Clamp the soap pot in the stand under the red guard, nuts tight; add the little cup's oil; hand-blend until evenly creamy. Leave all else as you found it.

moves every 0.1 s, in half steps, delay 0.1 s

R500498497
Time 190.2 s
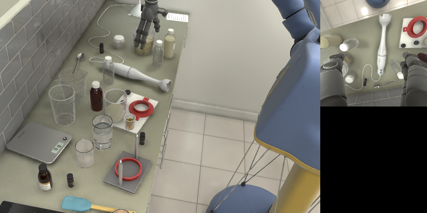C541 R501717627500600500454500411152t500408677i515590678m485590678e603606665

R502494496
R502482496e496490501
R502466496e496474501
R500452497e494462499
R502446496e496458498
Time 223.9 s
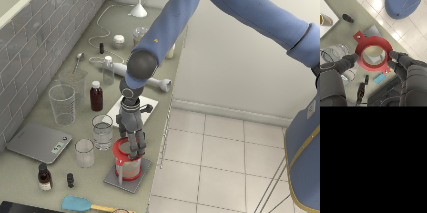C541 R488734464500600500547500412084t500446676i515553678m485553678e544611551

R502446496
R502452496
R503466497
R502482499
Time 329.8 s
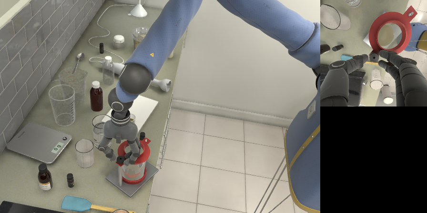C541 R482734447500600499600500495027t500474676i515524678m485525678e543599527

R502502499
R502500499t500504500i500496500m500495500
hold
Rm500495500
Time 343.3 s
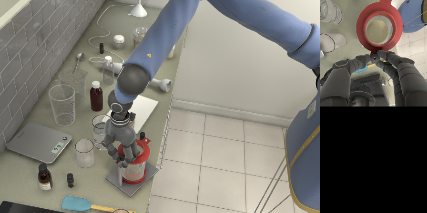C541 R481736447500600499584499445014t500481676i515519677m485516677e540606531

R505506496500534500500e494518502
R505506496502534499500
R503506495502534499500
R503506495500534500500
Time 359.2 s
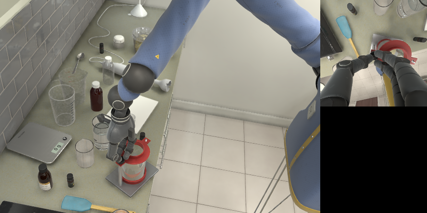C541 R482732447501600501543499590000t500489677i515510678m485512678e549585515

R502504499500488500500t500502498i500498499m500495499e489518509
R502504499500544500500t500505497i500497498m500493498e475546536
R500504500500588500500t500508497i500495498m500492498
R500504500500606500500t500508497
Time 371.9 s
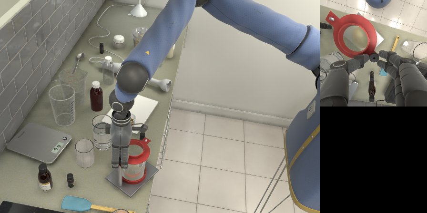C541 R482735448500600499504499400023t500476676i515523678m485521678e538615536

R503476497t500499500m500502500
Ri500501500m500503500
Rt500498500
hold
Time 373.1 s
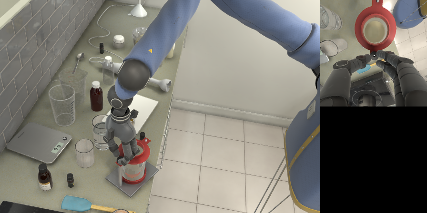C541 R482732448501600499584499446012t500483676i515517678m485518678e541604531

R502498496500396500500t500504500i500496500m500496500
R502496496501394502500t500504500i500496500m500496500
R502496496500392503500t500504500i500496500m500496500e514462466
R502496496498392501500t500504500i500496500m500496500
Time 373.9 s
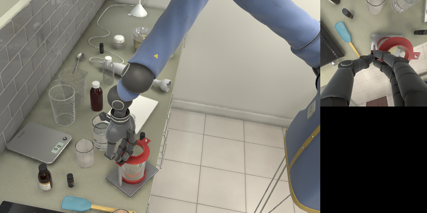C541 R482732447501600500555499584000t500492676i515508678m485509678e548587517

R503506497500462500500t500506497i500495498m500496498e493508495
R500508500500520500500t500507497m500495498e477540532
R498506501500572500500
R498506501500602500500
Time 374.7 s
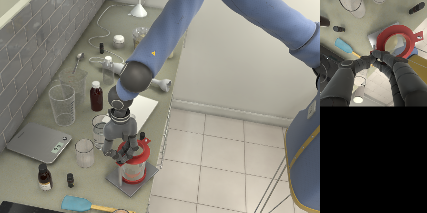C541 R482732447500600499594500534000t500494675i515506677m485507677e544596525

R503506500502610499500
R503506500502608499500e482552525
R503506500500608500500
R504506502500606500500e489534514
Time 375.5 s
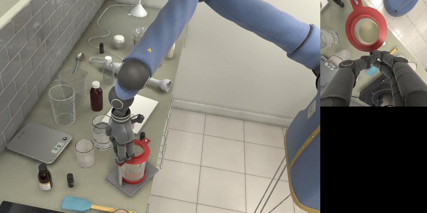C541 R482732448499600499543500410000t500494675i515506677m485507677e540609534

R506506498499604498500
R506506498502604499500
R506506498502602499500e488544510
R506506498500602500500
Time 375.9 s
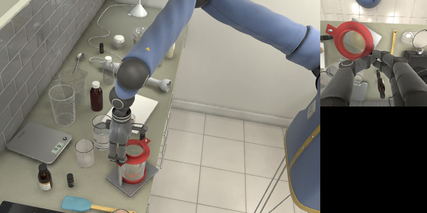C541 R482732448499600500473499404000t500495675i515506677m485507677e538617537

R506506498500592500500e491536508
R504506499500556500500
hold
hold
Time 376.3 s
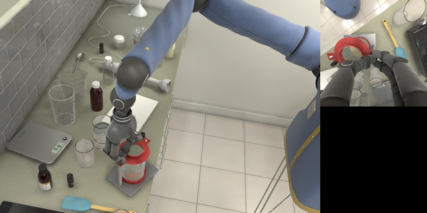C541 R482732447499600500429499429000t500495675i515506677m485507677e537622539

R502502499e499496493
R502498499502496499500t500502499i500499499m500498499e504478489
R502496499502464499500t500495500i500504500m500503500e509462485
R502496499500428500500t500489502i500509501m500508501
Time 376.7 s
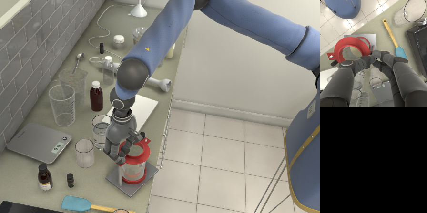C541 R482732447499600500432500426000t500494675i515506677m485507677e537619538

R502496499500408500500t500488502i500510501m500509501e508466488
R502496499500402500500
R502498499500402500500e507468484
R502500499500406500500
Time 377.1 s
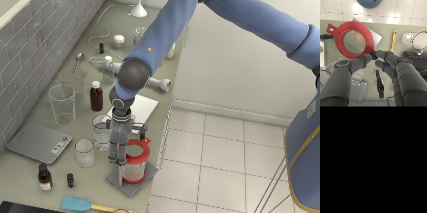C541 R482732448500600500492500400010t500483677i515516678m485515678e539611535

R500496497500410500500e504488492
R499496496500406500500
R499498498500398500500
R500498497500396500500e509466472
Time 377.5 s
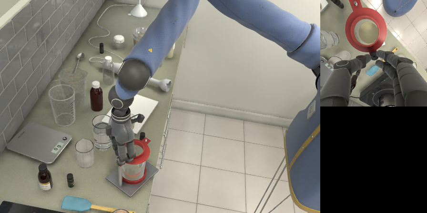C541 R482732448500600499558499418012t500482677i515517678m485516678e541606533

R502498496500396500500
R502496493500394500500
R501496494498394501500e512464467
R502498496498396501500
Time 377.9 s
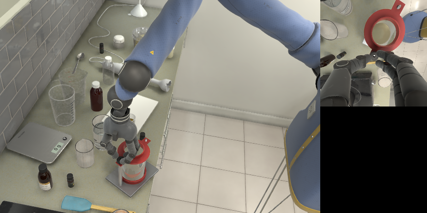C541 R482732447501600500598499482012t500482677i515517678m485516678e543598527

R502498499501396502500t500501500m500499500
R502498496501394502500t500506500i500495500m500495500
R503498495500392500500e516464456
R505496496500390500500t500506500m500499500
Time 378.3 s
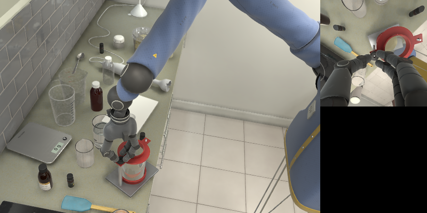C541 R482732447501600500583499555008t500485677i515515678m485515678e547590520

R503496497500390500500t500506500i500500499m500501500
R500500497498418501500t500502499i500497499m500498499
R500506497498462501500t500503498i500495498m500495499e496504495
R502508499500518500500t500505497i500493498m500492498e479536528
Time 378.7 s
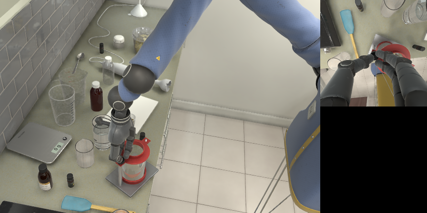C541 R482732447501600500531500595001t500490677i515514678m485514678e551582512

R499508498500570500500
R497506500500602500500t500506497
R500504500500612500500
R502504499500612500500
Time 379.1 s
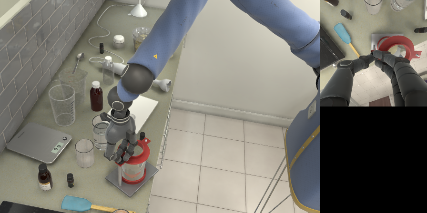C541 R482733447501600500573500568000t500490676i515507676m485514679e547589519

R503502500500610500500m500493497e479550535
R503502503502610499500
R505502503502608499500
R505502503502588499500e485540523
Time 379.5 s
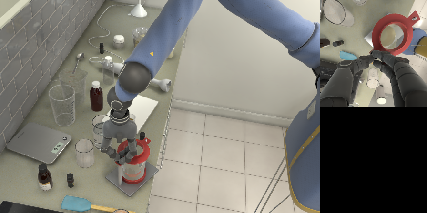C541 R481733447500600499600500497000t500491675i515506675m485508677e543598527

R506502501500550500500
hold
hold
R504502499
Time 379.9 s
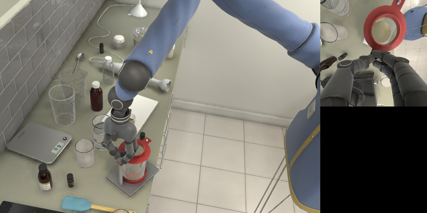C541 R481733447500600499594500467000t500491675i515505675m485507676e542602530

R504496499t500502499i500503502m500501500
R504486499t500495500i500509502m500507501
R504480499t500486502i500516503m500515502
R502484499t500483502i500517502m500517502
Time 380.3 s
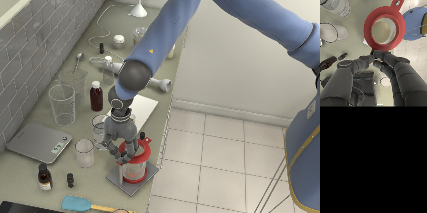C541 R482731447500600499594500467000t500490675i515510676m485510677e542602530

hold
Rt500493500m500506500
hold
R503498497
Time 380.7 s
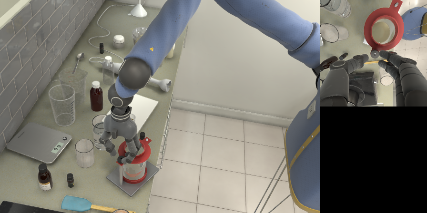C541 R481730447500600499594500466028t500474677i515525678m485525678e542601531

hold
hold
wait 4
R504506499
R505516503
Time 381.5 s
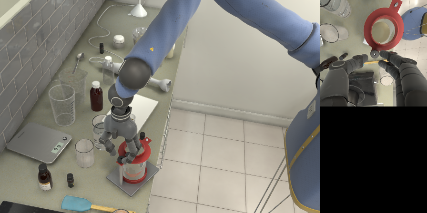C541 R482730447500600499594500466029t500474676i515525678m485525678e542601531

R505522503
R503522500
R503514497
hold
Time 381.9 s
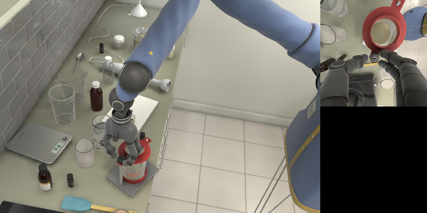C541 R482735448500600499594499466029t500474676i515525678m485525678e541604531

hold
Rt500504500i500495500m500496500
Rm500495500
Rt500504500i500495500
Rt500504500i500494500m500495500
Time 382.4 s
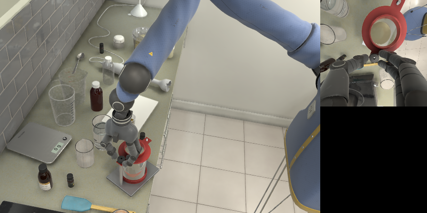C541 R482735448500600499594500466023t500476676i515522678m485522678e541604532

Rt500504500i500494500m500495500
Rt500501500i500499500m500499500
Rt500511496i500491496m500492497
Rt500522490i500483492m500484493
R500500497t500530485i500477489m500477490
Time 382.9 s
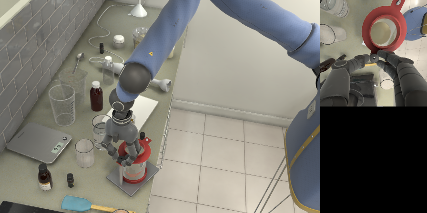C541 R482735448500600499594500466018t500478677i515519679m485519678e541604532

R500502497i500478490
R502504496500502500500m500477490
R502506496500510500500i500478491
R502506496500518500500e495512497
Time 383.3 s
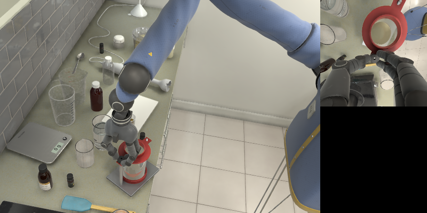C541 R482736448500600499594499466014t500481675i515517677m485518677e541605532

R502506496500528500500
R502506496502532499500
R502506496502534499500
R502506496501534502500
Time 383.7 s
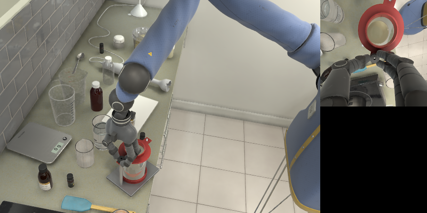C541 R482736448501600499587499450014t500481675i515517677m485518677e540606532

R502506496501534502500
R502506496500536500500
R502506496500536500500
R502506496500534500500
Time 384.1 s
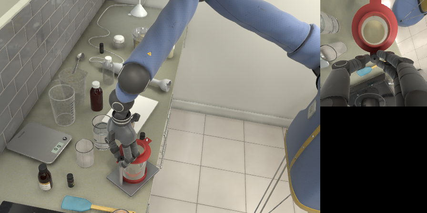C541 R482736449500600499572499431014t500481675i515517677m485518677e540609534

R502506496500534500500e494516502
R502506496500534500500
R502506496501528502500
R502506496501520502500
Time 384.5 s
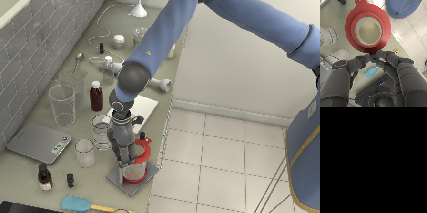C541 R482736449500600499554499416014t500481675i515517677m485518677e539611535

R502506496500514500500
R502506496500512500500
R502506496500514500500
R502506496500514500500
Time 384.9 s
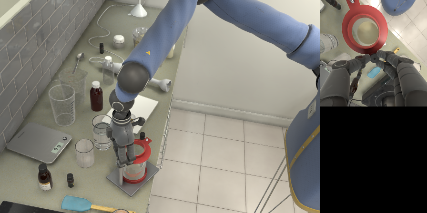C541 R482736449500600499545499411014t500481675i515517677m485517677e539613536

R502506496500514500500
R502506496501514502500
R502506496501514502500
R502506496500514500500
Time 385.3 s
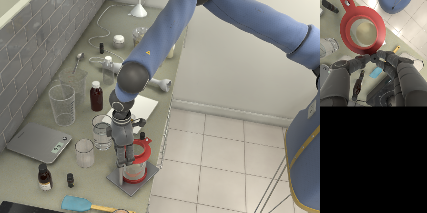C541 R482736449500600499537499407014t500481675i515517677m485517677e538614536

R502506496500514500500
R502506496500514500500
R502506496500514500500
R502506496500514500500
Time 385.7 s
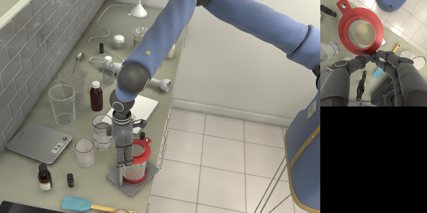C541 R483736449500600499530499405014t500481675i515517677m485517677e538615537

R502506496501514502500
R502506496501514502500
R502506496500514500500
R502506496500514500500
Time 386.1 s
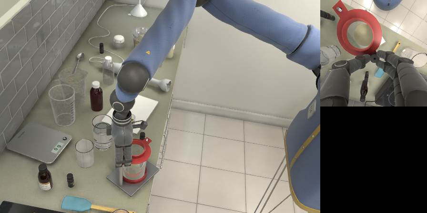C541 R483736449500600499522499403014t500481675i515517677m485517677e538616537

R502498499500498500500
hold
hold
hold
